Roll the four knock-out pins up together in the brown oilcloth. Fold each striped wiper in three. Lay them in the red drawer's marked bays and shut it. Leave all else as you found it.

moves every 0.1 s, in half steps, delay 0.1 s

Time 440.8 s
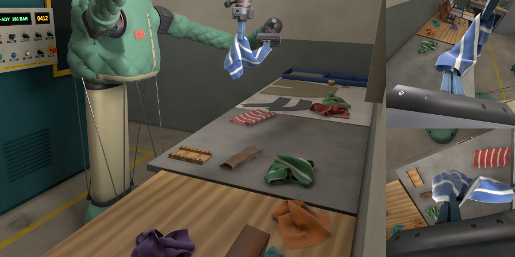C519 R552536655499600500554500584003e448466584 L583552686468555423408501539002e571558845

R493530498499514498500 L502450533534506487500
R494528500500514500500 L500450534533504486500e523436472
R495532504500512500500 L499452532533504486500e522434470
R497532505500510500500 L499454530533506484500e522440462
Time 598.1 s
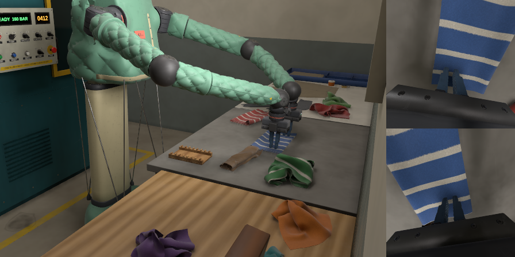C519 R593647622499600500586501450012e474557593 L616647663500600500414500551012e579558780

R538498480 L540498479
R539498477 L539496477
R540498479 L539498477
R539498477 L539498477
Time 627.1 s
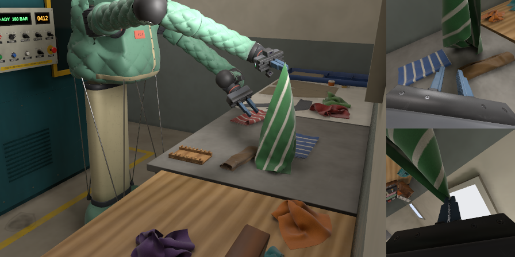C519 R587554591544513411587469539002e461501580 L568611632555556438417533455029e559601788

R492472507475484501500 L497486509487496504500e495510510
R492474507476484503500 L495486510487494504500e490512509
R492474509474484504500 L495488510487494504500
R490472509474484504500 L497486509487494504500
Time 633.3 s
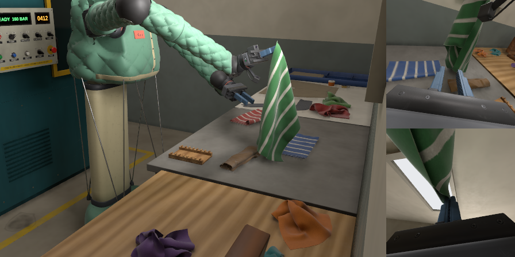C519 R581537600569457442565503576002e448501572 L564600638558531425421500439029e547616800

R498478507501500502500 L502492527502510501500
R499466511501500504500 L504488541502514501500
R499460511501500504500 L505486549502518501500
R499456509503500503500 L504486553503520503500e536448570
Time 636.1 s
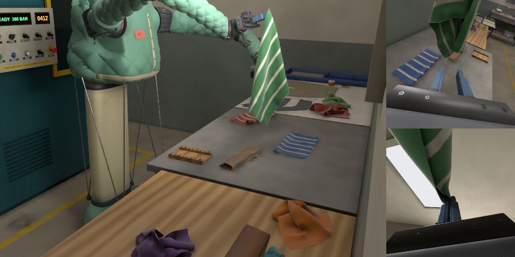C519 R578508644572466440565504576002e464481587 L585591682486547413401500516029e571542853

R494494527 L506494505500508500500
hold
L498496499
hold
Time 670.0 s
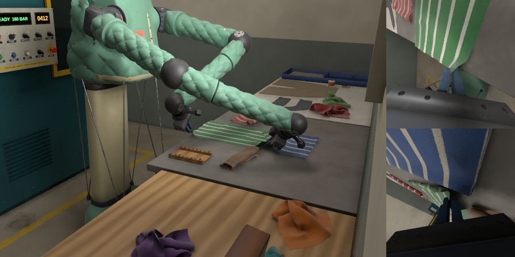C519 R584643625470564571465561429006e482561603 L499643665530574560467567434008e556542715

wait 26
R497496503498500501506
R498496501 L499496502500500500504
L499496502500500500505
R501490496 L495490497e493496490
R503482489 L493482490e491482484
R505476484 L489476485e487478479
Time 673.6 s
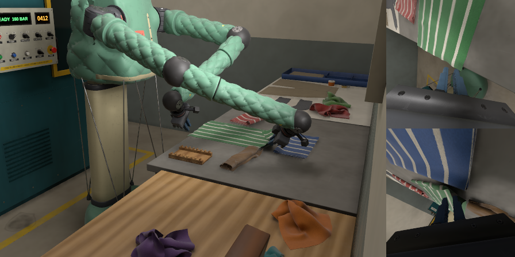C519 R586638619470564570465561429012e485559604 L497637661530574560467567434013e553537711

R498494501
hold
hold
hold
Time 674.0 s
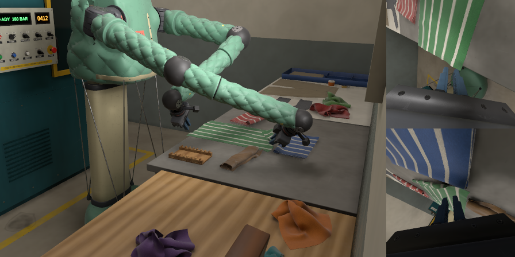C519 R587637619470564570465561429012e485559604 L496637660530574560467567434013e553536711

hold
hold
R497496505
hold
R497496505
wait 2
R492490507497498497503 L507492510501508498503
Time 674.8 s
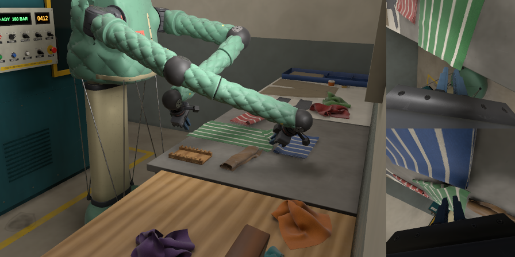C519 R587637619470564570465561429012e485559604 L496637660530574560467567434013e553536711

R484482509491494492500 L517486520501516496504
R474472512486490490500 L526478532501524491500
R471466513484488488500 L533476538503530489500
R469462516483488486500e475464468 L535474539503534491500
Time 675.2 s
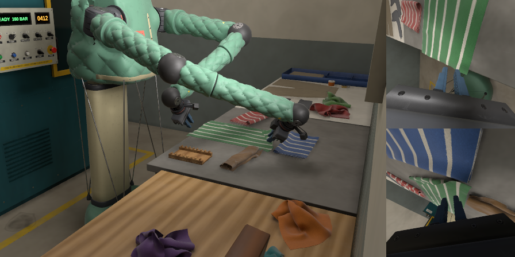C519 R583634621470570564472558423015e480555598 L501634664541572556461569439017e554532711

R467464516483488484500 L537474539503534491503
R467466516483488484500 L537474539503536489500
R467472516483488486503 L535478537503534489500
R465476515483486484500 L531482534503532491500e504460505
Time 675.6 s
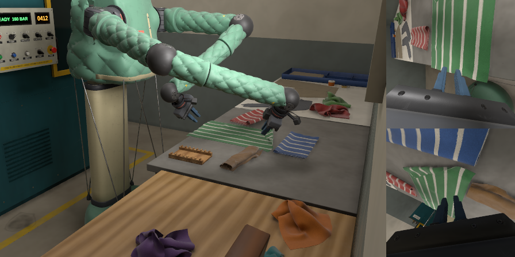C519 R576627624473582551486549414018e469544586 L509629673560567543452574453020e556520713

R463480516480484483500 L530490535503530491500e501462502
R464488518480484481500 L524494530501526491500
R464494519478482482500e483474484 L521496529502524493503
R462496518475482480500 L521498529502524493500
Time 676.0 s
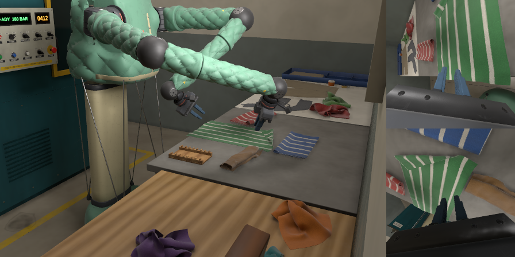C519 R569625627480592535502536407018e462536579 L515628679572562531448578464020e556513714

R464498519477482480503 L520502530502524493504
R462500518477482480500 L519502528502524493500
R462500518475482480500 L519502528502524493500
R462498518475484480500 L517502528502524493500
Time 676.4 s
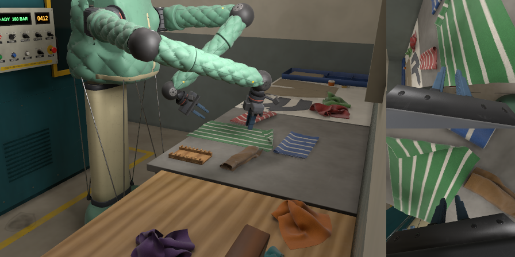C519 R562626630489598519517521404021e457532576 L519629683578559521447580473024e556510714

R462500520477482480500e487480491 L520502530502524493500
R462498520477482480500e489476493 L519502528501524491503
R462498518475482480503e490482495 L519502528501524491500
R462500518475482480500e489490493 L517504528502524493500
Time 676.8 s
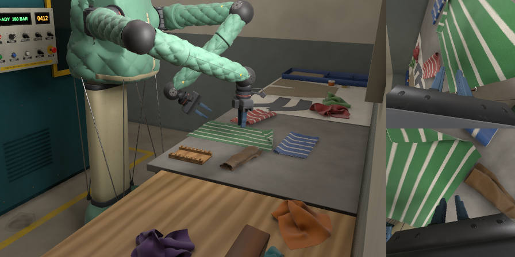C519 R555626633502600501530501405024e453525573 L523630689584554507448584484027e555507714

R464498519475482480500 L519502528502524493500
R463504522475482480500 L515508529502524493500
R465496521477482480500 L516500526502522493500e513504515
R458504521477482480500 L514504525500520494503e538530543
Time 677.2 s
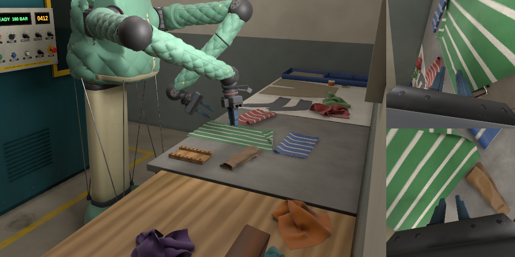C519 R547626637517597485541479411024e450522571 L527631694587549493450586494027e554505713

R458508521475484480503 L513506523501518496500e550546562
R457512524475482480500 L511506522501516496500e553552570
R458512526475482480504 L509504522501516496500e546552569
R457512524475482480500 L508506520500516494500e545552570
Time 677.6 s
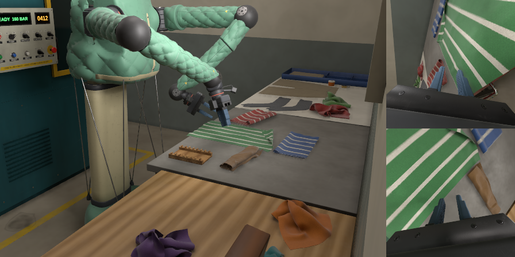C519 R538629641535589471547456424028e448523570 L530632699587547482453588501030e565515726

R457510524475482480500 L508504520500518494500e541546571
R457512524477482480500 L508506519501516496500
R457512524477482480500 L506504521501516496503
R457512524477482480503e497550503 L508504519500516494500e542552596
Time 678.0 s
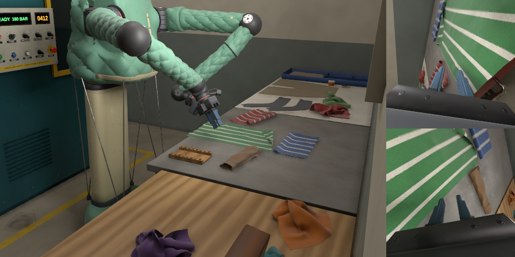C519 R529632646552577462549437439028e448529571 L532634702585544472457590508031e571522738

R460510525475484480500e485568500 L509506522500516494500e546562609
R458510528475482479500e477582499 L510508524501516496500e533546599
R456510528475482479500e470582499 L508504520501518496500e524534585
R455510524476482478500e466580500 L506504519500518494500e521532590
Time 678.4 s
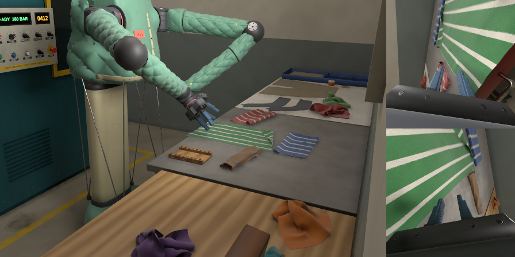C519 R521634651567561458545422457031e444543570 L534635706583541463461591513033e579533758

R456510526477482480500e465578502 L506506519500518494500e517532589
R456512526475482480503e463576503 L506506521501516496500e514526588
R456510528475482480500e462572505 L508506520501516496500e513522584
R465508523480486483500e468556504 L507504517501512496500e508516567
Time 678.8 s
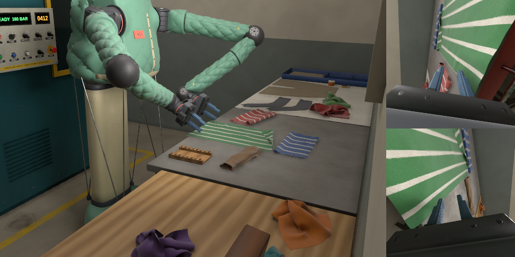C519 R512637656579544458537410477034e436559571 L535637710580539454466592518033e582540775

R478504515488492487500e476536503 L504502511501508496500e507512544
R490500507494496494500e486518502 L500500506e505504522
R494500502 L501498504500502500500
hold
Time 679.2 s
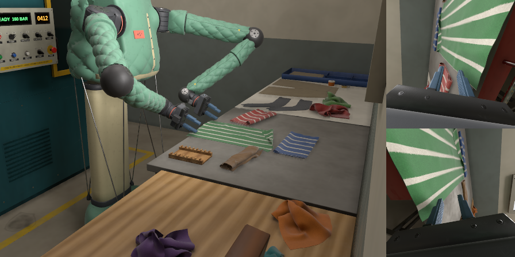C519 R509637658583537459533407484034e432564571 L536638711579538451468593520033e583541781

hold
hold
hold
B496500500
B483500500
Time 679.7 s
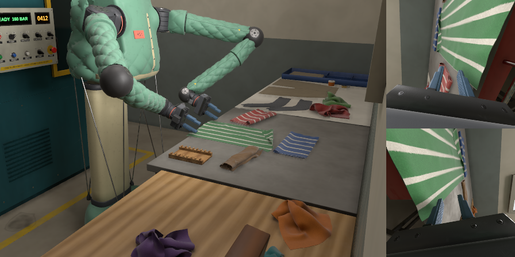C519 R509638658583537459533407483034e432564572 L536638712578538451468593520033e582541781

B468500499
B458500499
B456500500
B465500500
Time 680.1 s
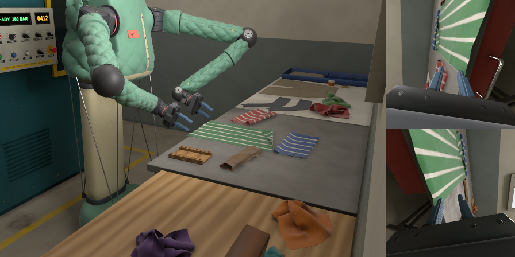C519 R496637665583537459533407483034e422564577 L524637718578537451468593520033e573541786

B480500500
hold
hold
L502502499
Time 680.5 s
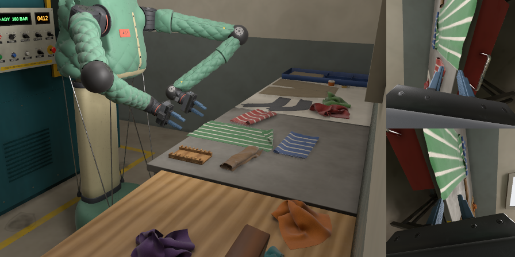C519 R492638668583537459533407483034e414564582 L519638721578538451468593520033e565541791

hold
hold
R492492507
hold
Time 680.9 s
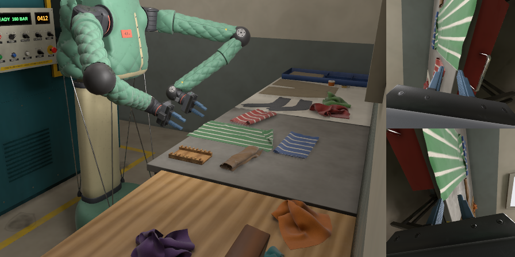C519 R490637668583537459533407483034e414564582 L517637722578538450468593520033e565541791

hold
hold
hold
R501502502e492508500 L500502500e500508513
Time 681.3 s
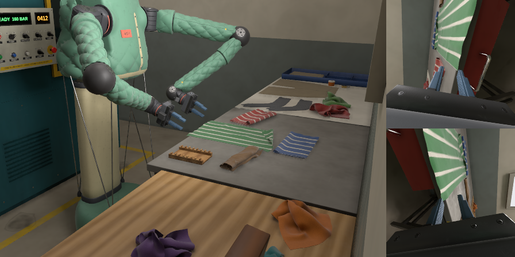C519 R491638668583537459533407483034e414564582 L518638721578538451468593520033e565541791

R502508499499500498500e484518501 L502508499499500498500e498518521
R504516499e480524502 L505516496e498526526
R508520498498500499500e484524503 L509520495497500497500e497528524
R510522497497500497500 L511522495e495532525
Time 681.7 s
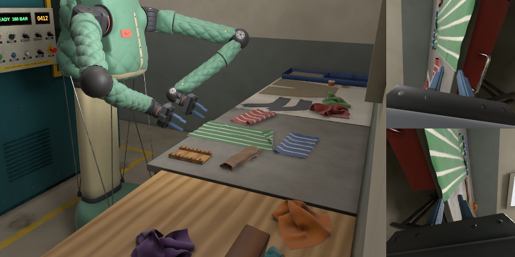C519 R492641667584536459532407484034e410569582 L519641720579536451469593519033e564547795

R509520495 L510522493497502497500e497528524
R509520495499500496500 L509522495499502496500e494530523
R510520497499500496500 L511520495499500496500e493532523
R510522497499500496500 L509522495497500497500e494530523
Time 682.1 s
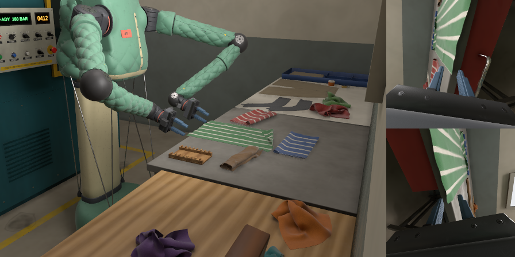C519 R494645666584534458530406485034e410571583 L521645719580534450471594518033e564551799

R511520495497500497500 L509520495497500497500e494528521
R514518491497500497500 L511518495497500497500e494526521
R516514491 L513514494e494522523
R515508493499500498500 L511510496e495518525
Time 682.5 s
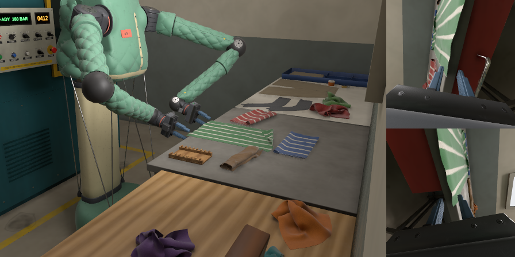C519 R497650664585531458528405486034e412573585 L524650717580531450473595516033e562559804

R509504495 L507504496e495516525
R504500499 Le496510516
hold
hold
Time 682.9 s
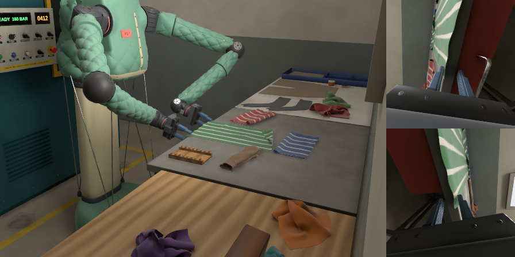C519 R499651664585531457527405486034e412573585 L525651717580531449473595516033e561561808

hold
R500494500500500500493 L501494502500500500495e499502511
R500492500500500500486 L501492502500500500488e498506521
R502490499 L500490500e495512525
R501490502500500500488 L500490500499502498485e496512526
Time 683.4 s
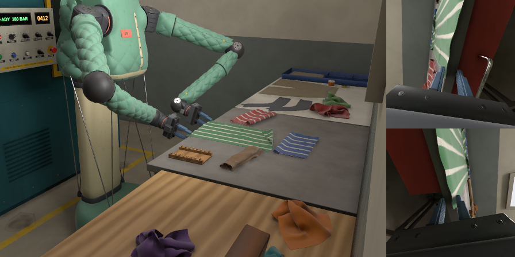C519 R499650663585531458528405486020e412573584 L526650717580531450473595516021e561562810

R502490499 L500490500e496510526
R502490499500500500493 L502490499500500500495e496510526
R502490499 L502490499e495510525
R500490500500500500495 L502492499500500500495e493512525
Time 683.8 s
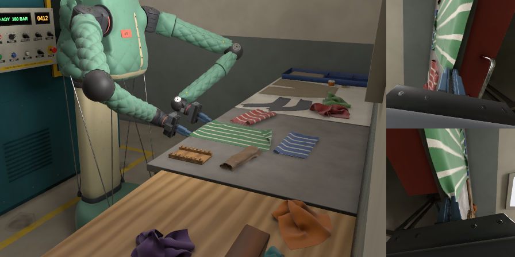C519 R500648663585531458528405486004e412572584 L526648716580531449474595516008e560565817

R500490500 L500490500e493512525
R500490500 L500494500e492514521
Le495508512
hold
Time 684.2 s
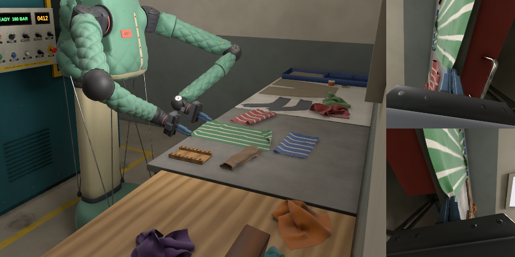C519 R500647663585531458528405486002e412571583 L527647716580531449474595517002e559568821

hold
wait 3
R501498502
hold
hold
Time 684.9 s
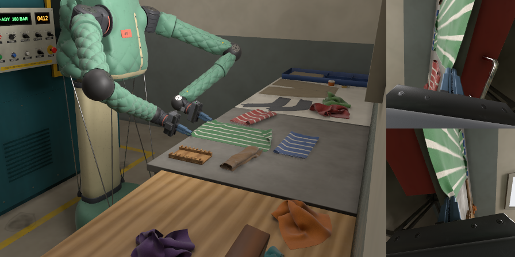C519 R500647663585531458528405486002e412571584 L527647716580531449474595517002e559567821

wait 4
R498498499
hold
hold
R499496502
hold
R497492503501500502500 L497492503501498502500e497506509
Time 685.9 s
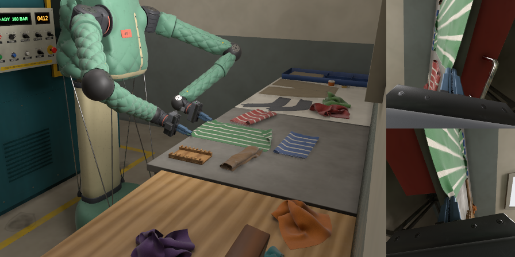C519 R500647663585531458528405486002e412571583 L527647716580531449474595517002e559567821

R493486504502500506500 L493484504504494505500e493512519
R491478505504500507500 L489476505504492507500e490518528
R491472505505500509500 L489472505505490509500e493510519
R490470503505502511500 L490470507505490509500
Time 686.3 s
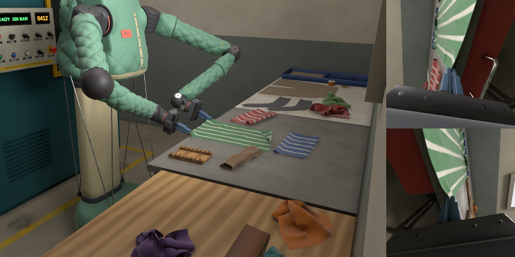C519 R499644663584535458531406484002e411568582 L525644717581536454469593518002e557570826

R493466504505502511500 L493466504505492509500
R494462502507500515500 L495460504507494515500
R494454502510500520500 L497452503510496520500
R496448501511500522500e499448482 L496446501511500522500e512454513
